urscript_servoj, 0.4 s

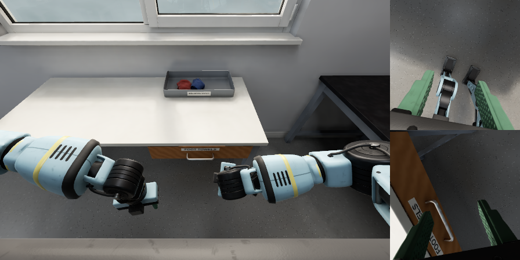R joints 87 29 -110 113 28 -79 20, 439 -116 782, 50 -7 -86, -85 14 -51, 60. L joints 104 40 -119 130 -114 69 -75, 312 164 829, -1 1 -100, 17 -99 -1, 55. Torso joints 462. Base. Head 0 48. Camera 157 0 1378, 67 0 -74, 0 -100 0
servoj([1.5204, 0.5024, -1.9185, 1.9664, 0.4861, -1.3833, 0.3514]) # right
rq_move(116) # right
servoj([1.8165, 0.6957, -2.0697, 2.2605, -1.9961, 1.2083, -1.3099]) # left
rq_move(127) # left
set_torso([0.462])
set_base([0.000, 0.000, 0.0000])
set_head([0.0006, 0.8371])

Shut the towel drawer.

servoj([1.5259, 0.5055, -1.9124, 1.9705, 0.5141, -1.3900, 0.3422]) # right
servoj([1.8182, 0.6956, -2.0689, 2.2622, -1.9957, 1.2101, -1.3084]) # left
set_base([0.000, 0.000, 0.0003])
set_head([0.0005, 0.8358])
